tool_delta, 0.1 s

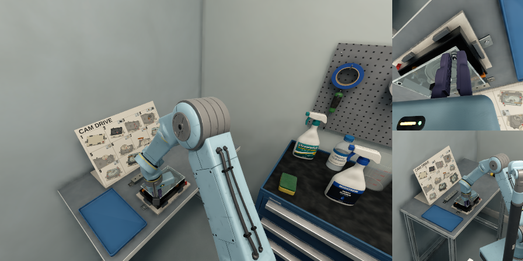R -162 609 470, 0 100 0, -87 0 -49, 10. Base. Camera 682, 0 53 85, 100 0 0

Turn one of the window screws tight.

R497499500500500555490 B500500500
